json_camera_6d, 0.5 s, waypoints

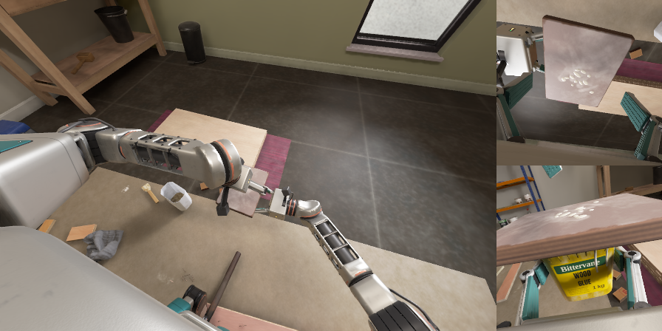R -21 116 674, -94 -21 27, 33 -78 53, 94. L -25 64 568, 13 26 96, -93 -31 21, 144. Head 23 56. Camera 1036, 0 -56 -83
{"right": {"position": [-0.021, 0.116, 0.674], "rotation": [-0.103, -0.585, -0.804, 0.330, -0.783, 0.528], "gripper": 0.094}, "left": {"position": [-0.025, 0.064, 0.568], "rotation": [-0.350, 0.915, -0.200, -0.928, -0.309, 0.210], "gripper": 0.144}, "head": [0.401, 0.978]}

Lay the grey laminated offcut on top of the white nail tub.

{"right": {"position": [-0.021, 0.115, 0.672], "rotation": [-0.101, -0.583, -0.806, 0.331, -0.783, 0.526], "gripper": 0.085}, "left": {"position": [-0.016, 0.085, 0.636], "rotation": [-0.349, 0.916, -0.200, -0.928, -0.308, 0.209], "gripper": 0.144}, "head": [0.403, 0.979]}
